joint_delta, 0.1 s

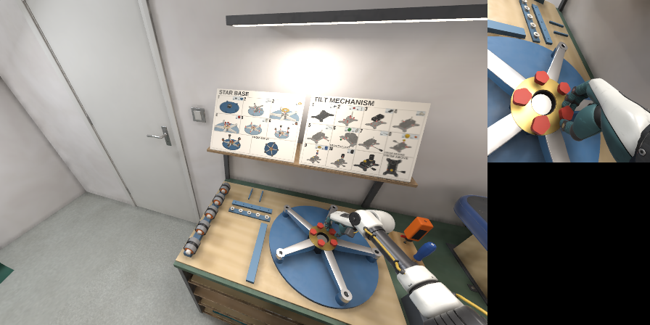R joints 1 49 81 64 -51 -25, 427 -516 113, -1 0 -100, 98 22 -1, 19, tips 14 30 124, 24 64 125, 6 64 125, -10 40 59, -21 40 53. Torso joints 437. Base. Head -13 35. Camera 77 -27 817, 80 -18 -58, -22 -98 0

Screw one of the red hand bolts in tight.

R456471560290536803486t503513497i499493498m500494498r499500499l500500499 B500500500
